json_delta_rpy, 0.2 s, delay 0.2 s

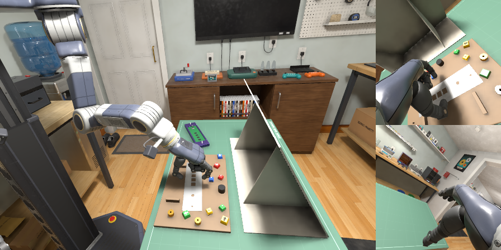R 485 -237 250, 64 -4 -77, 76 -6 64, 96, tips 15 -12 123, 21 106 124, 4 106 125, -13 107 122, -28 104 102. L 540 138 43, -2 0 -100, -93 -37 2, 37, tips 15 -11 114, 15 -82 116, 6 -43 74, -10 -40 66, -21 -39 59. Base. Camera 734 -234 471, -40 77 -49, 90 43 -7

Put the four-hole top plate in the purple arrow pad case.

{"left": {"position": {"x": 0.2, "y": 0.1, "z": -12.4}, "rotation": {"roll": -0.5, "pitch": -0.3, "yaw": 0.0}, "grip": 0.39}}
